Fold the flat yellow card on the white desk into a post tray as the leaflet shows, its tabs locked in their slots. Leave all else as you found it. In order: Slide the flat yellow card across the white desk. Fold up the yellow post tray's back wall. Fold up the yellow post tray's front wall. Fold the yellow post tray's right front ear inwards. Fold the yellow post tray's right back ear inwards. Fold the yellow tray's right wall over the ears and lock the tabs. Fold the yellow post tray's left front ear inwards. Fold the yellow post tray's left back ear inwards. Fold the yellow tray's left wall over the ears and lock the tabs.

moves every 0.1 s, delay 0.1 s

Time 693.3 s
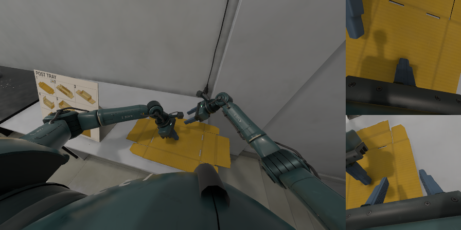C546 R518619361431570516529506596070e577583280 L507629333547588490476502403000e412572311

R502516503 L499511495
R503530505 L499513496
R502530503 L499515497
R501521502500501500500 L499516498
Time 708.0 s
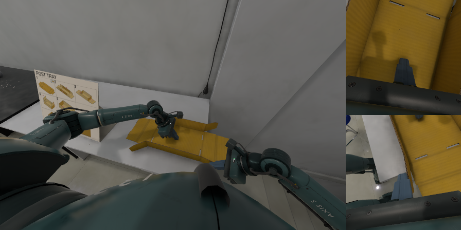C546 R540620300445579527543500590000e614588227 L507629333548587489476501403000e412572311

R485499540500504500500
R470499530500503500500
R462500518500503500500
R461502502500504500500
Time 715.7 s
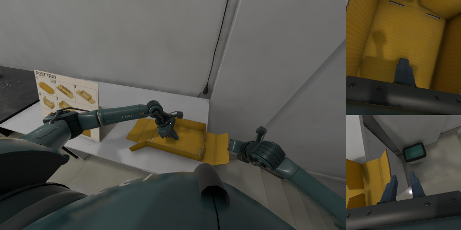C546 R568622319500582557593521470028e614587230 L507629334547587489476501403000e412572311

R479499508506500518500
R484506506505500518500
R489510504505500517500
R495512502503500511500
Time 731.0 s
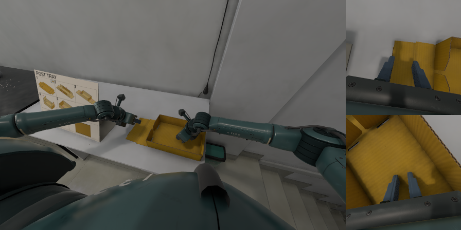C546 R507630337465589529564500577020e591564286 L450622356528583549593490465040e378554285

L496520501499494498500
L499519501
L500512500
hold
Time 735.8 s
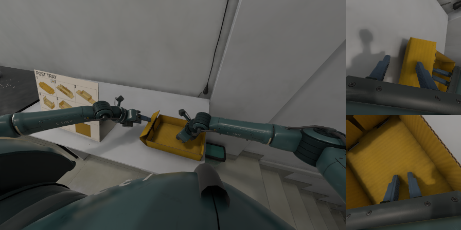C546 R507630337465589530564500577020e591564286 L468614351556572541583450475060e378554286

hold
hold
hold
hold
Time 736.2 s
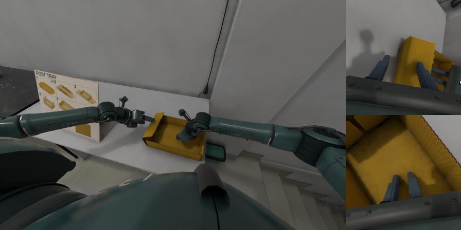C546 R507630337465589530564500577020e591564286 L470614350556572541583450475060e379555287

L509504499500500502490
L518506496500500503474
L517509497501500506500
L511510500502500509483
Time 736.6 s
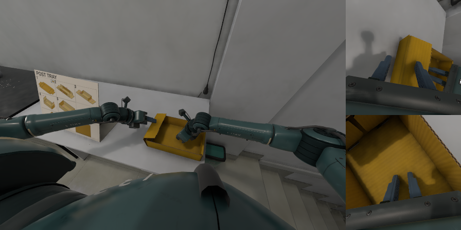C546 R507630337465589530564500577020e591564286 L476615349553574542585453474040e382559290

L506512502503500513500
L503513503504500517500
L501513504505499519500
L499514504505499520500e520513517
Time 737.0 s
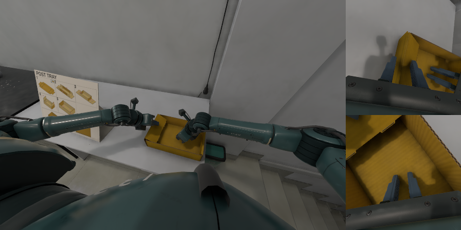C546 R507630337465589530564500577020e591564286 L478618349540580546591471472032e388566295

L497517504504500520500
L498517504504500518494
L499518502505499512500
L498520501505499506484
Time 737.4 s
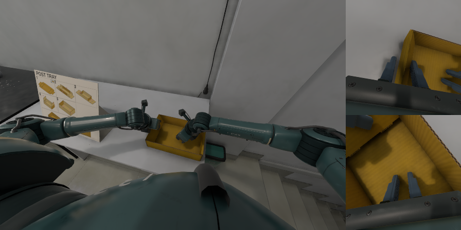C546 R507630337465589530564500577020e591564286 L479623350519583552596496471027e396571301

L496522501
L495522501
L496523500
L496524500
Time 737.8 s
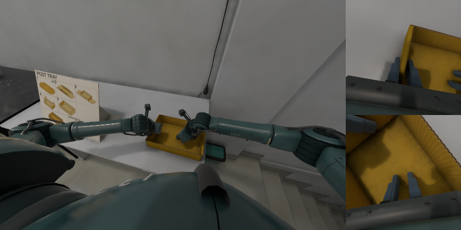C546 R507630338465589530564500577020e591564286 L479627350517582555596499472016e397573300

L497523501501500501497
hold
hold
L498519502
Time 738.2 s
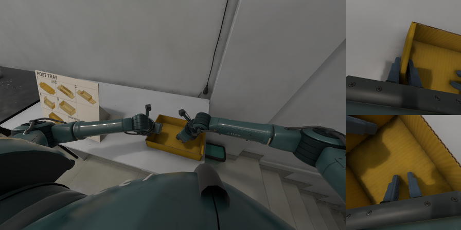C546 R507630338464588530564499577020e591564286 L478628350515583553596500473015e398573301

L498513502
L498507502504501499492
L499506502504501499492
L501505502505502499495
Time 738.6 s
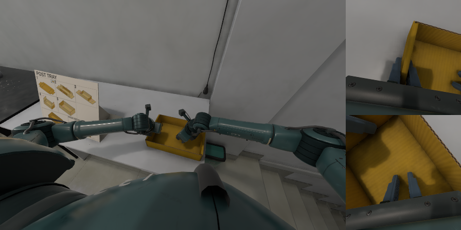C546 R507630337465589530564500577020e591564286 L478628349515584552596499473010e397573300

L501505502505501500495
L500505502505500500495
hold
hold
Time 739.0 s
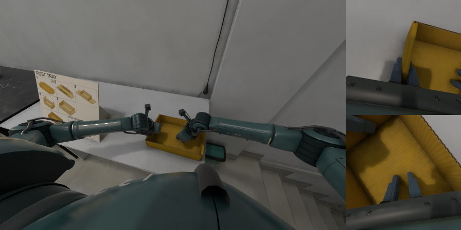C546 R507630337465589530564500577020e591564286 L478628349517584552596499471009e397572300

hold
L500511502
L500516502
L500517502
L500518502505499501511
L499518502505499502500
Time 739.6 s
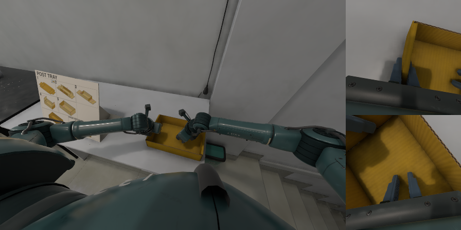C546 R507630338465589530564499577020e591564286 L478628350517584552596499471009e397573301

L498517502506499504517
L496514503507499508500
L494514504508499511500
L495513504508498508500
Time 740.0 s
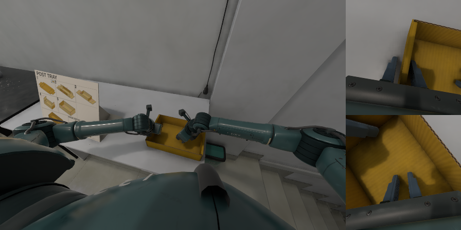C546 R507630338465589530564500577020e591564286 L477629350508584554595510470028e400574302

hold
hold
hold
hold
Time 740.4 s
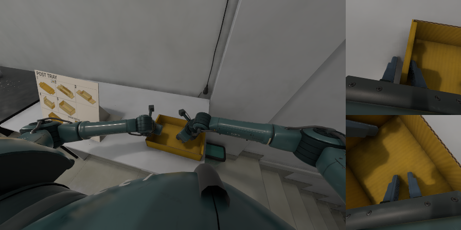C546 R507630338465589530564500577020e591564286 L477629350506583555595513470028e400574302

hold
R503496497498503498520 L500504502504499498500
R504477497499506499500 L501494501503499495507e494495498
R503459500501507501500 L501483502504498494500
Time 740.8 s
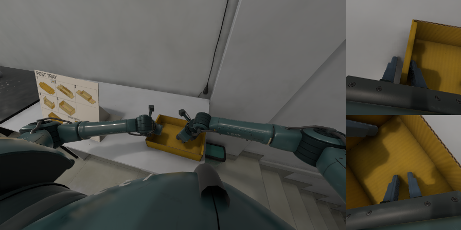C546 R508628336466589530566500575026e592562285 L477628349507584554595511470030e399573301

R504455499501506501529e510476502 L502475501503499494500
R511460498501507501500 L502471500501499495500
R519467498501509501500 L502470501500500495525
R524478497502512502500 L498472503500501496500
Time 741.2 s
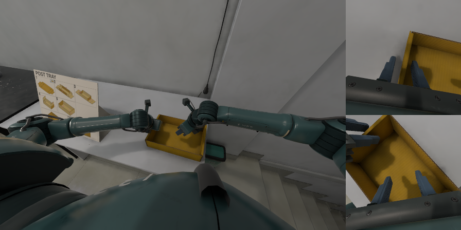C546 R511609335468588535574500567060e599553284 L478617349513582556596503472040e396568301

R526487497504515502500 L494476504500503497500
R531493496504516501500 L491482506500507498500
R537494496504516501500 L489487508501510499500
R539493496504516502500 L487489509501511499500
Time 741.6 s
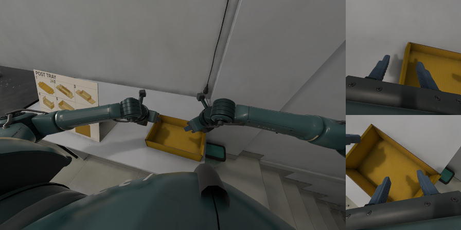C546 R524603334475585546587499549060e608552276 L475607351521581554593500464060e390562299

R539493495504517502500e524497476 L486489509501512499500
R539493495504517502500e520496477 L485489510501512499500
R540493495504516501500 L485489509501512500500
R540493495504516501500 L485489509501512500500
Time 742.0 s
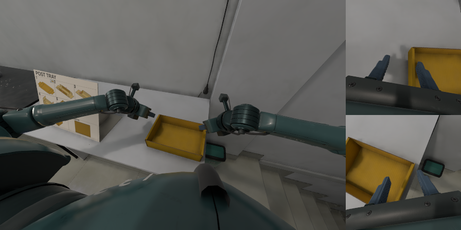C546 R542600332486581557597499526060e618551265 L469602355531580551586500448060e383554293

R537494494503515501500 L486489509501510499500
R522496496502510501500 L491493506501506499500
R507499499
hold
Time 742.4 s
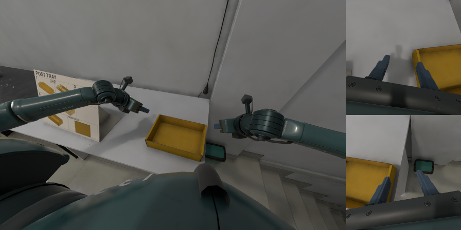C546 R554597330495579562600500508060e622551258 L464598359538579549579500438060e380550290

R500501501
hold
hold
R499501499 L500501499
L500501498
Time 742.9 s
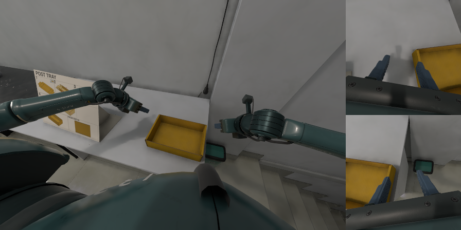C546 R554598330495579561600500508060e622551258 L464598358538579549579500438060e380551290

hold
hold
hold
hold
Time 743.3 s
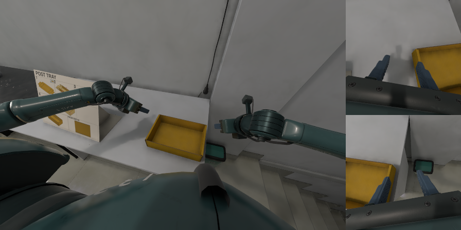C546 R554598330495579561600500508060e622551258 L464598358538579549579500438060e380550290

hold
hold
hold
hold
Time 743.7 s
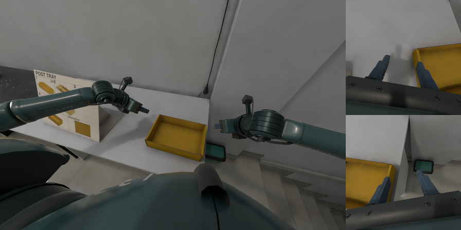C546 R554598330495579561600500508060e622551258 L464598358538579549579500438060e380550290

hold
hold
hold
hold
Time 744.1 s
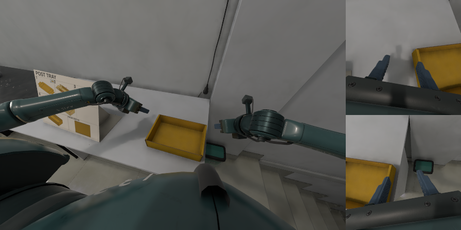C546 R554598330495579561600500508060e622551258 L464598358538579549579500438060e380550290

done
